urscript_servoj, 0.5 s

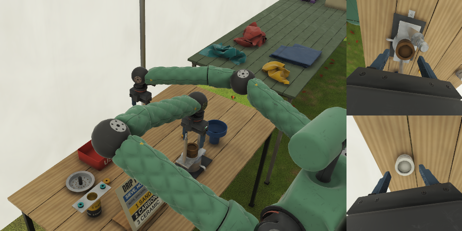R joints 100 17 -111 52 -71 81 -67, 1041 -129 84, 0 0 -100, -99 -16 0, 76. L joints 115 21 -108 112 -71 74 4, 632 -79 154, 0 0 -100, 99 16 0, 76. Torso joints 454. Base. Camera -121 862 1169, 55 -59 -59, -71 -70 4
servoj([1.7479, 0.2933, -1.9409, 0.9159, -1.2462, 1.4154, -1.1657]) # right
rq_move(79) # right
servoj([2.0096, 0.3594, -1.8786, 1.9573, -1.2417, 1.2982, 0.0752]) # left
rq_move(79) # left
set_torso([0.454])
set_base([0.000, 0.000, 0.0000])

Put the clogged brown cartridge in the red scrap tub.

servoj([1.7489, 0.2922, -1.9401, 0.9163, -1.2460, 1.4165, -1.1642]) # right
servoj([2.0095, 0.3634, -1.8794, 1.9606, -1.2431, 1.2981, 0.0746]) # left
set_base([0.000, 0.000, 0.0001])
